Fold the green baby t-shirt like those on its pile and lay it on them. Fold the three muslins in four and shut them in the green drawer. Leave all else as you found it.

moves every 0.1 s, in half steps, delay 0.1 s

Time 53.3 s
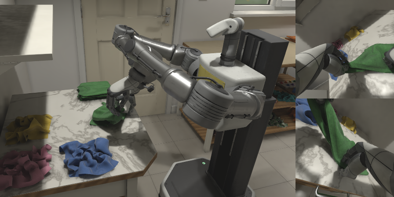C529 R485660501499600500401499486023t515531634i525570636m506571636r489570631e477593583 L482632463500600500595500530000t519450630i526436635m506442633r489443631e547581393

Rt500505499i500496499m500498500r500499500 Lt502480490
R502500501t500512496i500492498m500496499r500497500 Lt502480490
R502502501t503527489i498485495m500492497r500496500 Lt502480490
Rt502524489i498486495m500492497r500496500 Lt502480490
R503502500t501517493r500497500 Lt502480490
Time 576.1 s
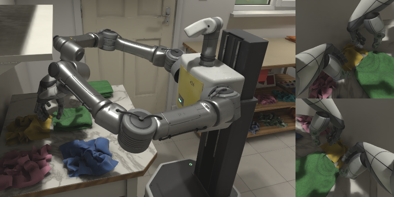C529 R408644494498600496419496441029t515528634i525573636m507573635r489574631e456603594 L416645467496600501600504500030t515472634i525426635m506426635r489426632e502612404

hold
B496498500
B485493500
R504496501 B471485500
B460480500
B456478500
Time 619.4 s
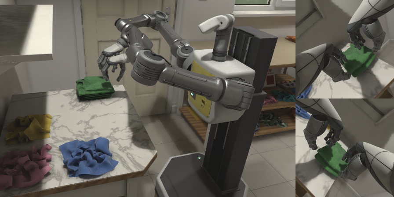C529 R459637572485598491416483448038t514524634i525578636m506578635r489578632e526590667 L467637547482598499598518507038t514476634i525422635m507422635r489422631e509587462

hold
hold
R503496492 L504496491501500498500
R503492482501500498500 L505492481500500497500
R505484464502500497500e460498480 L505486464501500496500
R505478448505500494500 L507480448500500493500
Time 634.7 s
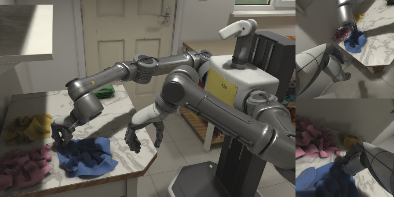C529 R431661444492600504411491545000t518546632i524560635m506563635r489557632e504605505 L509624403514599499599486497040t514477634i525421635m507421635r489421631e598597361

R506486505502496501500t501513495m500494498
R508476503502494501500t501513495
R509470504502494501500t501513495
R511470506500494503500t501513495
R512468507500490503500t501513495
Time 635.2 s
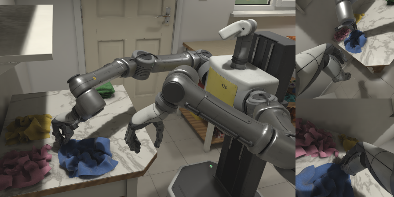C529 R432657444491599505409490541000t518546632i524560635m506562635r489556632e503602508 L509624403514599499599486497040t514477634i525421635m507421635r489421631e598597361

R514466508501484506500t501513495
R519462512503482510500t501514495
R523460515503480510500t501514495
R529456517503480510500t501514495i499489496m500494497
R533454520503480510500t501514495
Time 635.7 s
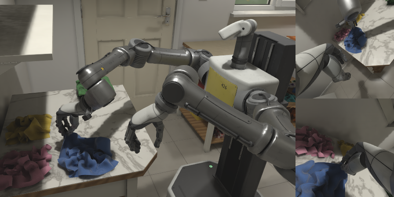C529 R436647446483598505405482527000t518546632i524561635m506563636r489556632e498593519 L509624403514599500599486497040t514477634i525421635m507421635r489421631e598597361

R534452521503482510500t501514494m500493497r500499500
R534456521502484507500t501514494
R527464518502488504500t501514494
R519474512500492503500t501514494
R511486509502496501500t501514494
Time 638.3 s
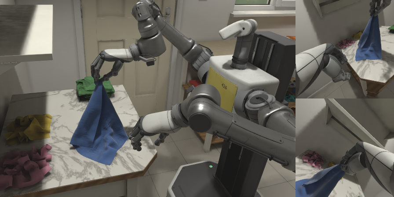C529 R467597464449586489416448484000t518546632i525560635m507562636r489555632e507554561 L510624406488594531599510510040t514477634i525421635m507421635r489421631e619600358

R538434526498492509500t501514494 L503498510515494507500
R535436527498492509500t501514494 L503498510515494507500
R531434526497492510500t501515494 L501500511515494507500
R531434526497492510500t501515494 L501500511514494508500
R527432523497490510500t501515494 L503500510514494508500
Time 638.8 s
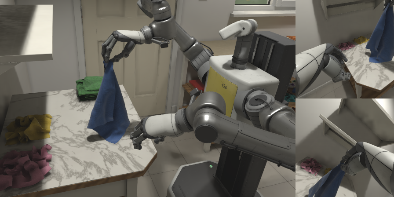C529 R475582469443581484422441480000t518546632i525560635m507562636r489555632e512549569 L510624408481589541598514516040t514477634i525421635m507421635r489421631e623600359

R525432524498492509500t501514494 L503500510515496507500t500501500i500499500m500499500r500499500
R520430523498494509500t501514494 L501500511515496507500
R517430521498498506500t501515494 L499500512516494505500m500499500
R517428521498500506500t501515494 L500500513515494504500t500502500i500498500m500498500r500498500
R517428521499500504500t501515494 L502500514515494504500t500501500i500499500m500499500r500499500
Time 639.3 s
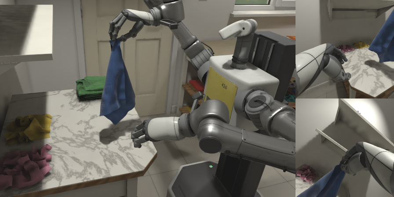C529 R480564474438576479428435476000t518546632i525560635m507562636r489555632e517545578 L510624411474581552596517523042t514478634i525420635m507420635r489420631e627600359

R514426521498500506500t501514494 L502500514515494504500t499503500i500497500m500497500r500497500
R511428521t501514494 L501500516516494505500t500501500i500499500m500499500r500499500
R510426520498500506500t501515494 L499500517516494505500t499504500i500497500m500496500r500496500
R511426519498500506500t501515495 L499500517515494504500t500501500i500499500m500499500r500499500
R509432517t501514495 L499500514512496504500t499504500i500497500m500497500r500497500
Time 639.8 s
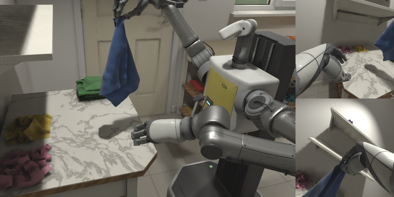C529 R484544479435573478431431477000t518546632i525560635m507562636r489555632e524540582 L509624415467572562594516531049t513481634i525417635m507417635r488416631e630600359

R506440515499500504500t501514494 L502500514512496504500t500501500i500499500m500499500r500499500
R503456512t501514494i498488496 L501500511510498503500t500503500i500498500m500498500r500498500
R503470510t501515494 L500498507506498502500
R501486506499500502500t501515494 L499498504
Rt501515494m499492497r500499500 Li500499500
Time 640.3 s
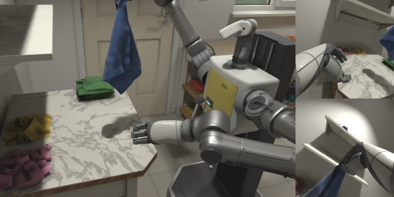C529 R484532482433571478432430478000t518545633i526560636m507562636r489555632e526539582 L509624418464565566592516535054t513484634i525415635m507414635r488414631e630601359

Rt501515494
Rt501515494
Rt501516494
Rt501516494
Rt501516494
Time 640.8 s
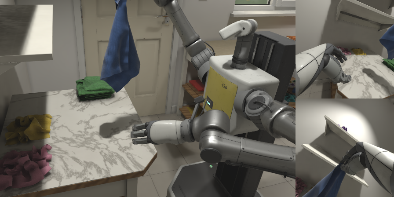C529 R484532482433571478433429478000t518545633i526560636m506562636r489555632e526539582 L509624418464565566592516535055t513485634i525414635m507414635r488414631e630600359

Rt501516493
Rt501516493i497488495
Rt501516493
Rt501516494
Rt501516494
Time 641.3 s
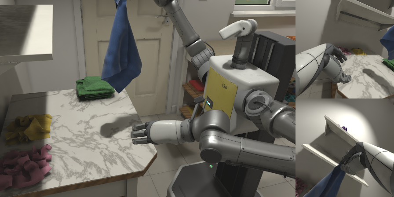C529 R484532482433571478433429478000t518545633i525560636m506562636r489555632e526539582 L509624418464565566592516535055t513485634i525414635m507414635r488414631e630600359

Rt501516494
Rt501516493
Rt501516493
Rt501516493
Rt501516493
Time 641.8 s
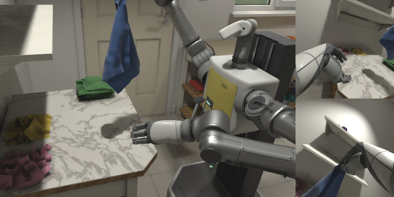C529 R484532482433571478433429478000t518545633i525560636m506562636r489555632e526539582 L509624418464565566592516535055t513485634i525414635m507414635r488414631e630600359

Rt501516494
Rt501516494
Rt501516494
Rt501516493
Rt501516493
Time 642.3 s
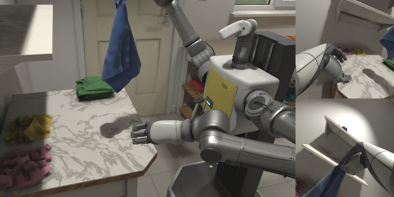C529 R484532482433571478433429478000t518545633i525560636m506562636r489555632e526539582 L509624418464565566592516535055t513485634i525414635m507414635r488414631e630600359

Rt501516493
Rt501516494
Rt501516494
Rt501516494
Rt501516493
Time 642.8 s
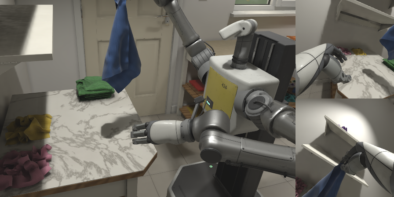C529 R484532482433571478433429478000t518545633i525560636m506562636r489555632e526539582 L509624418464565566592516535055t513485634i525414635m507414635r488414631e630600359

Rt501516493
Rt501516493
Rt501516493
Rt501516494
Rt501516494
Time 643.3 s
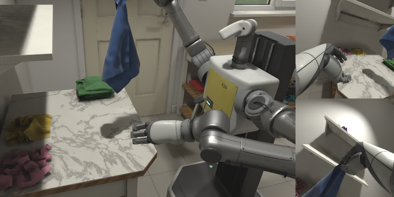C529 R484532482433571478433429478000t518545633i525560636m506562636r489555632e526539582 L509624418464565566592516535055t513485634i525414635m507414635r488414631e630600359

Rt501516494
Rt501516493
Rt501516493
Rt501516493
Rt501516494
Rt501516494
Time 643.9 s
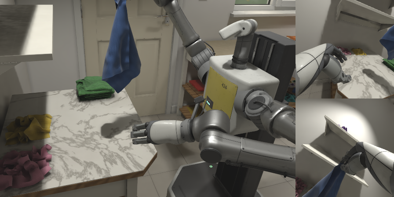C529 R484532482433571478433429478000t518545633i525560636m506562636r489555632e526539582 L509624418464565566592516535055t513485634i525414635m507414635r488414631e630600359

Rt501516494
Rt501516493 L502496504
Rt501516493 L503492510503500500500
Rt501516493 L503484520504500501500
Rt501516493 L503474532507500500500
R500498503t501516494 L504466544510502500500
Rt501516494 L506458555514502501500
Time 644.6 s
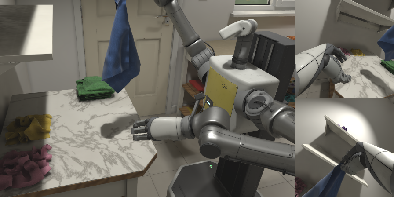C529 R484532481433571478433429478000t518545633i525560636m506562636r489555632e526539582 L509621421463563568592515536055t513485634i525414635m507414635r488414631e629600359

Rt501516494 L505456559514502501500
Rt501516493 L505456562514502501500e468494498
Rt501516493 L504456564517502501500e466494499
Rt501516493 L503458565517502501500
Rt501516494 L503462565517504501500t500501500i500499500m500499500r500498500
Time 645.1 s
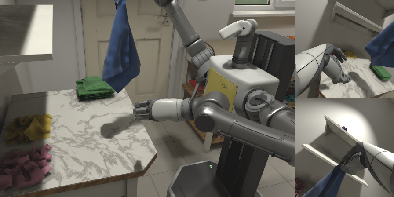C529 R484532481433571478433429478000t518545633i525560636m506562636r489555632e526538582 L510610436464553577593511536055t513485634i525414635m507414635r488414631e623599359

Rt501516494 L503464565520504500500
Rt501516494 L505466566523504500500i500498500m500498500
Rt501516493 L503466568524506501500t500501500i500499500
Rt501516493 L502468567524506501500t500501500i500499500m500498500r500499500
Rt501516493 L502474560520506500500t500501500i500499500
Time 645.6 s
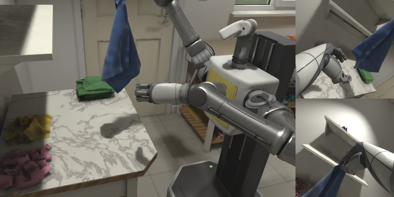C529 R484532481433571478433429478000t518545633i525560636m506562636r489555632e526539582 L510601453467538586594504534057t513486634i525412635m507412635r488412631e611600359

Rt501516494 L502478550517504501500
Rt501516494 L503484535512502501500
Rt501516494 L503492522
Rt501516493 L501496511503500500500
Rt501516493
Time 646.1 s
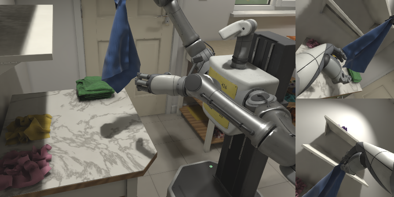C529 R484532481433571478433429478000t518545633i525560636m506562636r489555632e526539582 L511596464470526592595500531059t513486634i525412635m507411635r488411631e601600360

Rt501516493
Rt501516493
Rt501516494
Rt501516494
R499500502t501516494 B499500500
R494500501t501516493 B497500500
R491498498t501516493 B494499500
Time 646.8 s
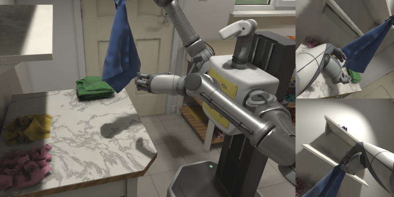C529 R484532481433571478433429478000t518545633i525560636m506562636r489555632e526539582 L511596464470526592595500531059t513486634i525412635m507411635r488411631e602600360

R488496496t501516493 B491499500
R484496495t501516494 B488499501
R479498494t501516494 B486499501
R476498492t501516494 B485498501
R473498492t501516493 B485498500
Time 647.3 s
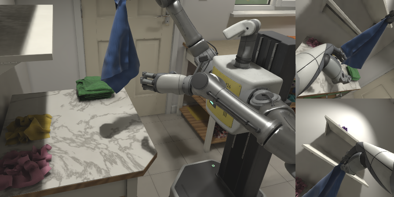C529 R484532481433571478433429477000t518545633i525560636m506562636r489555632e529539582 L516596466470526592595500532059t513486634i525412635m507411635r488411631e606600361

R470500493t501516493 B485498500
R473500492t501516493 B485499500
R478500493t501516494 B486499501
R482498494t501516494 L503498502 B488499501
R484498495t501516494 B490499500
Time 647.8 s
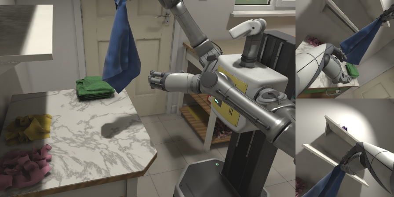C529 R485532481433571478433429477000t518545633i525560636m506562636r489555632e533541582 L523596469469526592595500532059t513486634i525412635m507411635r488411631e614600365

R486500499t501516493 B492499500
R492498501t501516493 B495499500
Rt501516493
Rt501516493
R502500501t501516494
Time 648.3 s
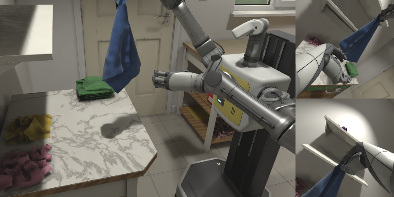C529 R484532482433571477433429478000t518545633i525560636m506562636r489555632e535541582 L526596471469526592595500532059t513486634i525412635m507411635r488411631e617600366

Rt501516494
Rt501516494
Rt501516493
Rt501516493
Rt501516493
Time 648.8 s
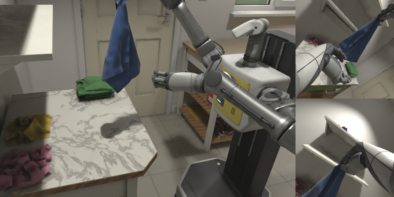C529 R484532482433571477433429477000t518545633i525560636m506562636r489555632e535541582 L526596470469526592595500532059t513486634i525412635m507411635r488411631e617600366

Rt501516494
Rt501516494
Rt501516494
Rt501516493
Rt501516493
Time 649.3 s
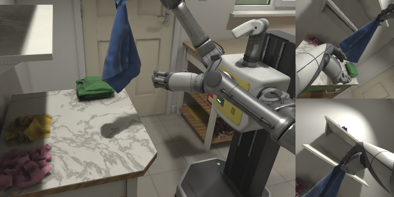C529 R484532482433571477433429477000t518545633i525560636m506562636r489555632e535541582 L526596470469526592595500532059t513486634i525412635m507411635r488411631e617600366

Rt501516493 L502498504500496500500
Rt501516494 L502498504500490500500i500501500m500501500
Rt501516494 L505498504500482500500
Rt501516494 L504498505498476499500t500499500m499500500r500501500
Rt501516493 L502494504498470499500t500495500i500502500m500501500
